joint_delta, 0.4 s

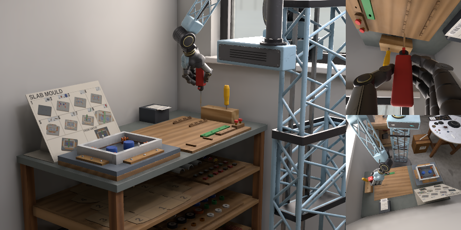R joints 31 59 34 108 -103 59 53, 742 -219 1108, 23 -59 -77, 93 36 0, 36, tips 0 -30 175, 30 27 178, 0 29 178, -30 25 178. Torso joints 826. Base. Camera -1215 1608 1543, 75 -63 -23, -64 -76 -1

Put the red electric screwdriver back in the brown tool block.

R534527486388559494422485t500528489i500485495m500483495r500488496 T498 B500500500
